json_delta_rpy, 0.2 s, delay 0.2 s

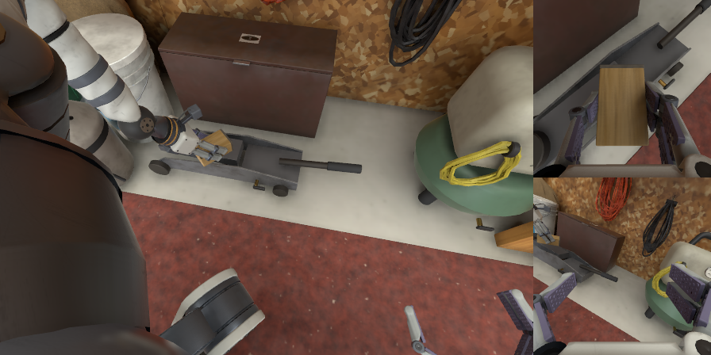R 454 -84 355, 45 89 -7, 85 -40 34, 120. L 313 488 192, 58 4 -81, 5 -100 -1, 59. Camera 210 54 767, 26 40 -88, 83 -55 0

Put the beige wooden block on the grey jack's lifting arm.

{"left": {"position": {"x": 0.5, "y": 21.0, "z": -12.7}, "rotation": {"roll": 0.3, "pitch": 0.1, "yaw": 2.8}, "grip": 0.41}}
